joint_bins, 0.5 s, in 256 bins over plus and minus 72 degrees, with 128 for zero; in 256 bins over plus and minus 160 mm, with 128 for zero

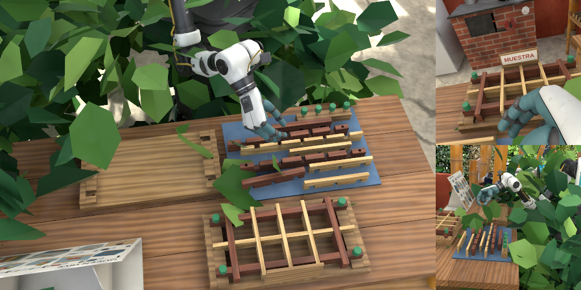R joints 26 16 110 8 -81 74, 594 -302 206, 55 47 -69, 60 -80 -6, 22, tips 15 28 124, 24 65 125, 6 65 125, -10 40 66, -21 39 60. Torso joints 349. Base. Camera 1004 -853 1172, -42 34 -84, 67 74 -4

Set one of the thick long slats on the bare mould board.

113 147 125 168 162 113 64 128 126 128 128 129 128 128 129 128 128 128 128 128 128 128 128 128 128 128
